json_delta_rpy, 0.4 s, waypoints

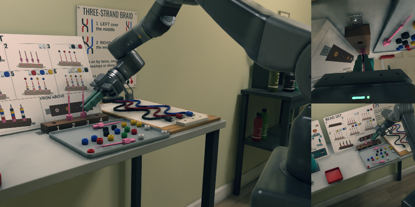R 739 -146 59, 26 76 -59, -95 32 0, 7. Camera 96 579 272, 47 -86 -20, -88 -48 3

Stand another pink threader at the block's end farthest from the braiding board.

{"arm": {"position": {"x": -1.6, "y": -5.9, "z": 4.3}, "grip": 0.16}}
